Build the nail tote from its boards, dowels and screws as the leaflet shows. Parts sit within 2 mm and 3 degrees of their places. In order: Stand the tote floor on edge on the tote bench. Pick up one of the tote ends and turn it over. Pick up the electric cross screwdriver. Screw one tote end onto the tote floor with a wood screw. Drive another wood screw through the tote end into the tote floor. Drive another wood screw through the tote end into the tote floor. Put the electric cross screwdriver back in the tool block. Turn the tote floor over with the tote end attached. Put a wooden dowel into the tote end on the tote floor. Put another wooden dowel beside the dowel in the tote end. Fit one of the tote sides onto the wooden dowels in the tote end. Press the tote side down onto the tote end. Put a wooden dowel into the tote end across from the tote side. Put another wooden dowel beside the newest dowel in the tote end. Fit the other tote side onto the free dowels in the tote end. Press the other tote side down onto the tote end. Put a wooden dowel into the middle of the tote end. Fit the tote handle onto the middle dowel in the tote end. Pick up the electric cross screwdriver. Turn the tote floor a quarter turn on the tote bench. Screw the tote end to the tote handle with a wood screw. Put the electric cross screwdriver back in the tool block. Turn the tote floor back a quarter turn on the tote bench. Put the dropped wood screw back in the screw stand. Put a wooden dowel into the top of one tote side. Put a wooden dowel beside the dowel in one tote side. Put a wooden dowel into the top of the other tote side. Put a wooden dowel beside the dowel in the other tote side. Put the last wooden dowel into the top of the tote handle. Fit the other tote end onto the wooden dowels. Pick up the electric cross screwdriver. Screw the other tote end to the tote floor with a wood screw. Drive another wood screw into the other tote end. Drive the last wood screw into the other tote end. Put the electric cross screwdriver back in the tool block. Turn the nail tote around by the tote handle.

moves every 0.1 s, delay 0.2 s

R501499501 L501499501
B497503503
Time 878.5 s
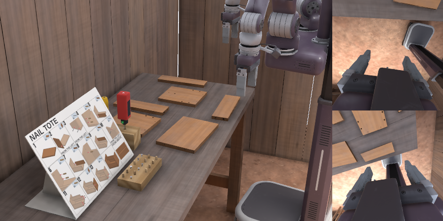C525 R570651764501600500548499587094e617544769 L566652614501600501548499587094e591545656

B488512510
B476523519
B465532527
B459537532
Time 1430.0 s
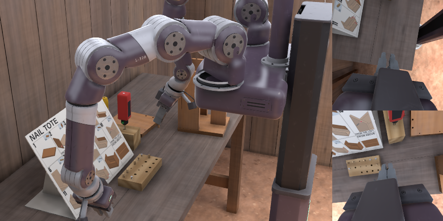C525 R491686633460591513533501594006e509565627 L458698506518585550594500465012e462582485

R524465541501499500500
R524465542501499500500
R524465542
R523464542501499500500
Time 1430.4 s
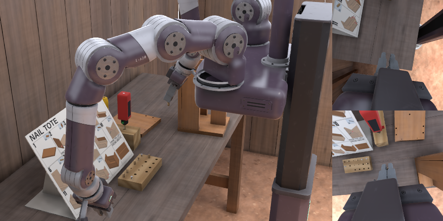C525 R500671649459590513531501595006e523550643 L458698506518585550594500465012e462582485

R523464541
R524464541500499499500
R524466541500499499500
R523468540
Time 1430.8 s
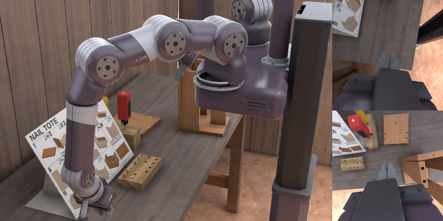C525 R509657666459590512530501595006e538535652 L458698506518585550594500465012e462582485

R521474536501499500500
R517487528
R512500519
R506511510
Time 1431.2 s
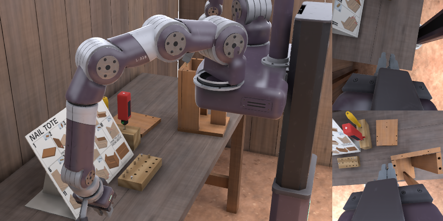C525 R517646680459590512528500596006e547527658 L458698506518585550594500465012e462582485

R502515504500500500500
R501512501
R501506500
hold
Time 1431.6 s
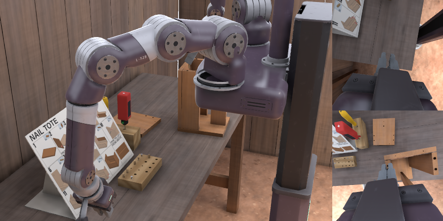C525 R518652683459590512528501596006e547532662 L458698506518585550594500465012e462582485

R502500499
hold
hold
R499499500
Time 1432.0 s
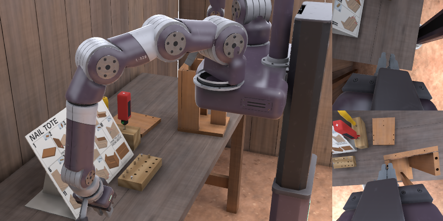C525 R518652683459590512528500596006e547532662 L458698506518585550594500465012e462582485

R498499499500499499500
hold
R500499499
hold
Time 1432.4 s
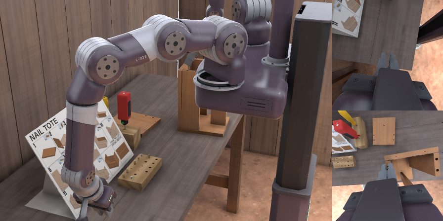C525 R517652682459591512527500596006e546532662 L458698506518585550594500465012e462582485

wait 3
R502499500
hold
R502500500
hold
hold
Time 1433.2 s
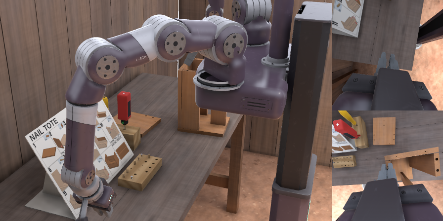C525 R517652682459591512527500596006e547532662 L458698506518585550594500465012e462582485

hold
R500500500500500501500
R498502500
R499503500
R500504500
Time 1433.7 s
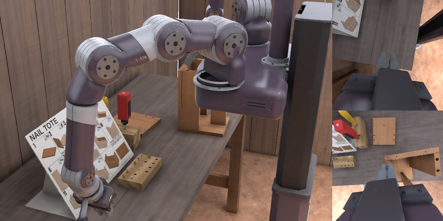C525 R517653682459590512528500596006e546532662 L458698506518585550594500465012e462582485

hold
hold
R502500500
hold
hold
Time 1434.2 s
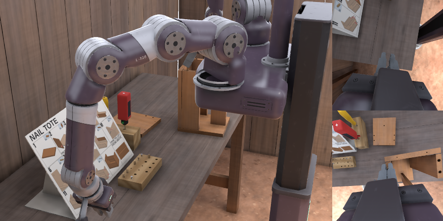C525 R516654682458590512528500596006e546533663 L458698506518585550594500465012e462582485

R502502500
R502505500
R502507499
R502507499499501500500
R502506499
hold
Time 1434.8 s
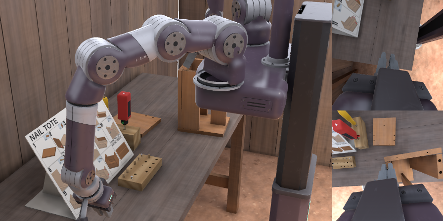C525 R516655682458590512528500596006e546535663 L458698506518585550594500465012e462582485

R502503499
R502502499499500499510
R502501500499500499508
hold
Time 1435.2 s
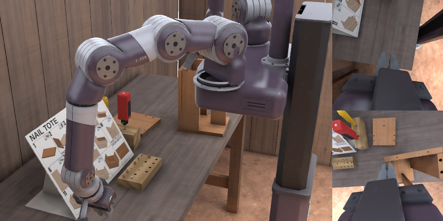C525 R516655682458590512528501596008e546535663 L458698506518585550594500465012e462582485

hold
R502498499
R503492499
R503486499501500499500
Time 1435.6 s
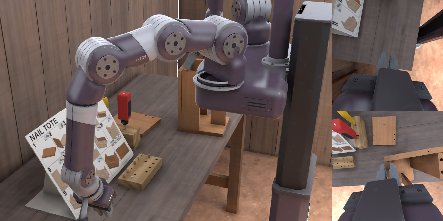C525 R517655682459590511528501596014e546535664 L458698506518585550594500465012e462582485

R503487499
R502491499
R501496500
hold
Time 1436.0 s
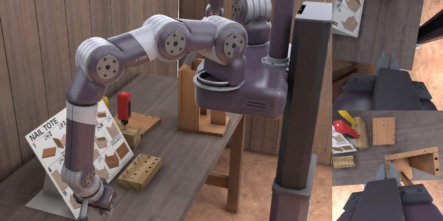C525 R517651682460591512528500596014e547531661 L458698506518585550594500465012e462582485

hold
R501500500500500500486
hold
hold
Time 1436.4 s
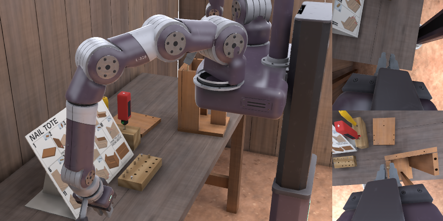C525 R517651682460591512528500596000e547530661 L458698506518585550594500465012e462582485

hold
hold
R502503500
R502506500
R501508500
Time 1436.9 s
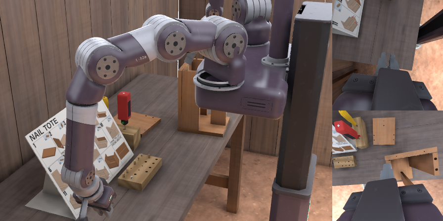C525 R517651682460591512528500596000e547531661 L458698506518585550594500465012e462582485

R501508500
R501508500
R501510500
R501513500499500500500
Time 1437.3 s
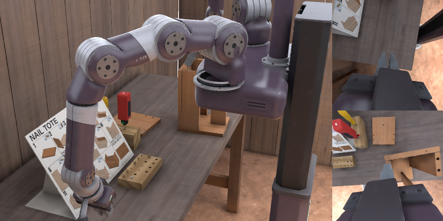C525 R517653682459590513528499596000e546533662 L458698506518585550594500465012e462582485

R501514500
R501516500
R501517500
R501516500
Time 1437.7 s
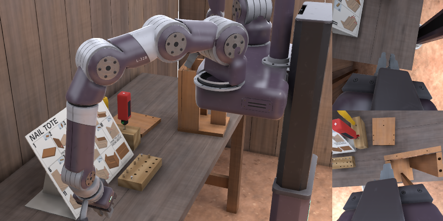C525 R517655682458590513528499596000e546535663 L458698505518585550594500465012e462582485

hold
hold
R501515500
R501516500
R501516499
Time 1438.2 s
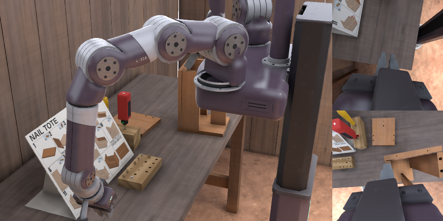C525 R517656682457589513528499596000e547536664 L458698505518585550594500465012e462582485

hold
hold
R501511500498500497510
R501505499
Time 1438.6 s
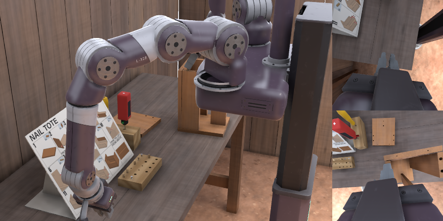C525 R517656682457589513528499596000e547536664 L458698505518585550594500465012e462581485

R497492500
R496480495
R493484484
R488498474500500500503
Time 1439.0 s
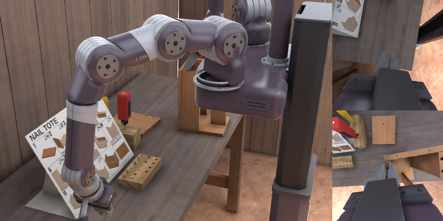C525 R517654682460591512528500596010e546533661 L458698506518585550594500465012e462581485

R482518465499501501500
R477532461499501501503
R477538458500501500500
R478538457500501500500
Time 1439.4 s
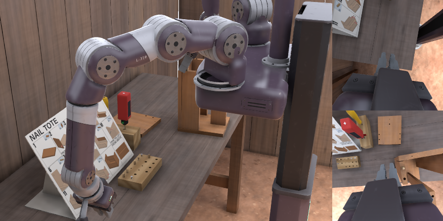C525 R509659668459591512529500596016e537538655 L458698506518585550594500465012e462581485

R479538457500502501500
R479538458500502501505
R479538459
R479537459499501501500
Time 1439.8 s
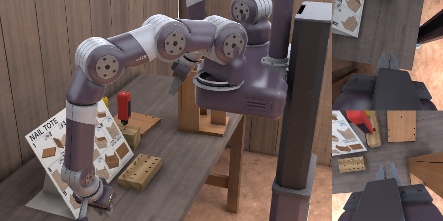C525 R500675650460591514532500595021e521554645 L458698506518585550594500465012e462581485

R478537459499502501500
R478538459
R477538458499501501500
R477538458499501501500
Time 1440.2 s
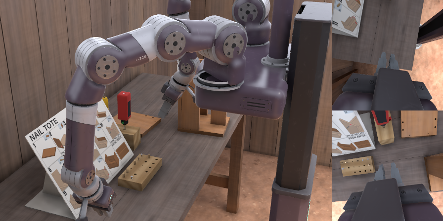C525 R491691633461591515534500594021e508570627 L458698506518585550594500465012e462581485

R479537462499501500500
R482536468499501500500
R488529479
R494520489
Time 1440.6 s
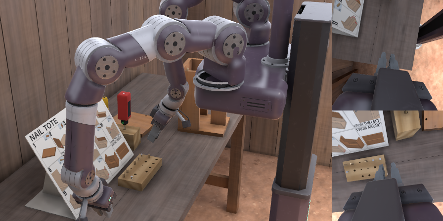C525 R483707618461591516536499593021e503585609 L458698506518585550594500465012e462581485

R498509496
hold
hold
R501500501
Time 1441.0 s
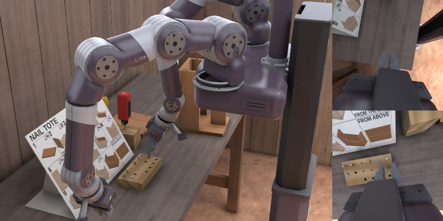C525 R481713615461591515536500593021e502591606 L458698506518585550594500465012e462581485

hold
R501503501
R501506501
R501510501
R501511500
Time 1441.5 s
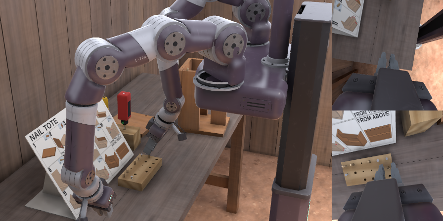C525 R481714615461591515536500593021e502592607 L458698506518585550594500465012e462581485

R501509500
R501506500
R500503501500501501500
hold
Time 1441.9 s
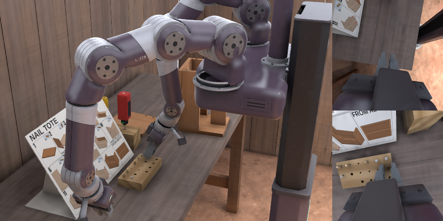C525 R481718615461591515536500593021e503596607 L458698506518585550594500465012e462581485

R501499500500500500500
hold
hold
R502499501500500500479
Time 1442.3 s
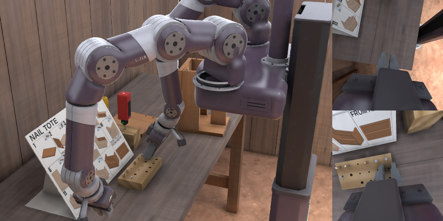C525 R481718615461591515536500593021e503596606 L458698506518585550594500465012e462581485

hold
hold
hold
hold
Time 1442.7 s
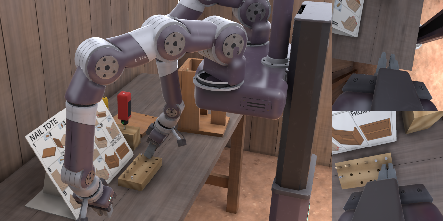C525 R481718615461591515536500593006e503596606 L458698506518585550594500465012e462581485

hold
R501496500
R501491501
R502482502
R504473505
R511466514
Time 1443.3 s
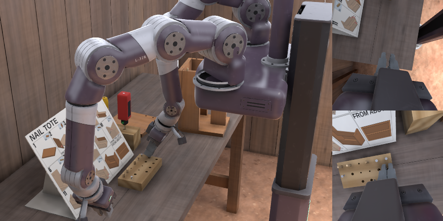C525 R481715615461591515536500593006e502593607 L458698506518585550594500465012e462581485

R517462523500499500500
R523461532
R526461537501499501500
R528461539501499501500
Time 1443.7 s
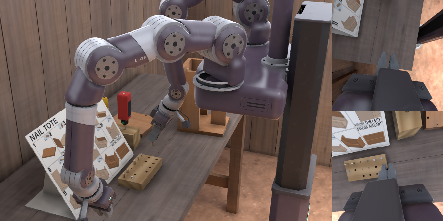C525 R487699623461591514535501594006e504578616 L458698506518585550594500465012e462581485

R529461539501499500500
R530461539500499499500
R529461539500499500500
R529461539501499500500
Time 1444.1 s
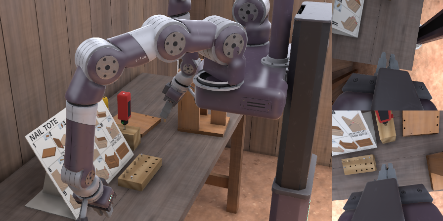C525 R498683639460591513533501594006e514562635 L458698506518585550594500465012e462582485

R529461539501498500500e548460529
R529461539
R530461539500499499500
R530461539500499499500
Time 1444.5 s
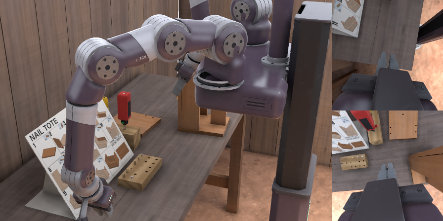C525 R509667655459590512531501595006e532545649 L458698506518585550594500465012e462582485

R528462539
R528463539501499500500
R527468536501498500500
R522482528
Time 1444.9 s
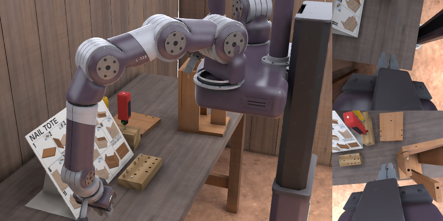C525 R519651671458590512529501596006e548530655 L458698506518585550594500465012e462582485

R516496520
R508509512500500499500
R503515505
R501513501
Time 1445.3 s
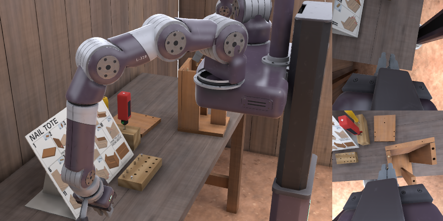C525 R526648679458590511528501596006e554528660 L458698506518585550594500465012e462582485

R502507500
hold
hold
R501499500
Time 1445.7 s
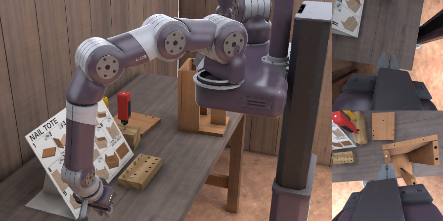C525 R526652680459590511528501596006e553531662 L458698506518585550594500465012e462582485

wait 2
R499500500
R498501500
R499503500
R500504501
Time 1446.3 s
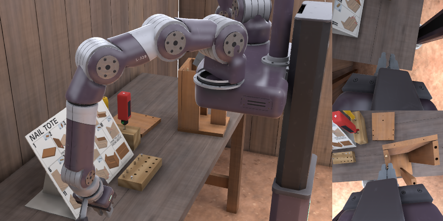C525 R525652680459590511528501596006e553531662 L458698506518585550594500465012e462582485

R500503501
R501503500
hold
hold
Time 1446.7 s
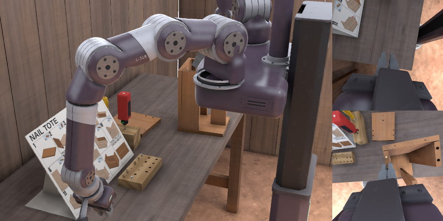C525 R525654680459590511528501596006e552533663 L458698506518585550594500465012e462582485

hold
R501503500
R501505500
R501506500
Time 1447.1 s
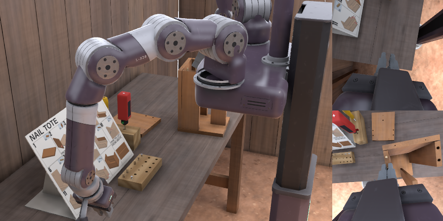C525 R525654680459590512528500596006e552533663 L458698506518585550594500465012e462582485

R501507500
R501507500
hold
R501503500
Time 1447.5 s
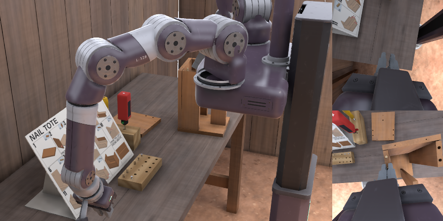C525 R525655680458590512528500596006e552535663 L458698506518585550594500465012e462582485

R501502500499500499510
R501501500499500499508
R501499500
R502492499
